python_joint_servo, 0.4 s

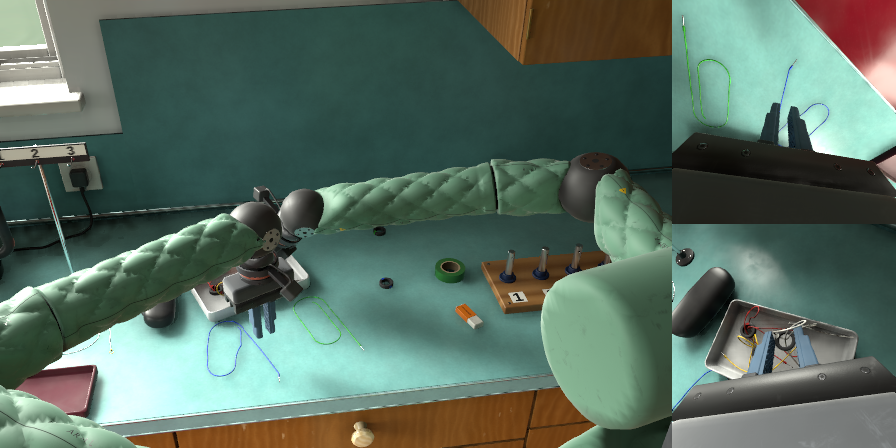R joints 94 11 -101 83 -111 45 42, 917 245 60, 49 46 -74, 68 -73 0, 28. L joints 102 56 -102 117 94 -85 76, 687 261 77, 0 0 -100, -27 96 0, 13. Torso joints 629. Camera -200 372 889, 80 -22 -56, -28 -96 -2
right.servo_j([1.648, 0.188, -1.764, 1.442, -1.946, 0.781, 0.725])
right.gripper.move(0.028)
left.servo_j([1.788, 0.979, -1.786, 2.050, 1.647, -1.483, 1.331])
left.gripper.move(0.013)
torso.move(0.629)

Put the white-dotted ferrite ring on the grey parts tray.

right.servo_j([1.615, 0.177, -1.774, 1.423, -1.981, 0.762, 0.734])
right.gripper.move(0.001)
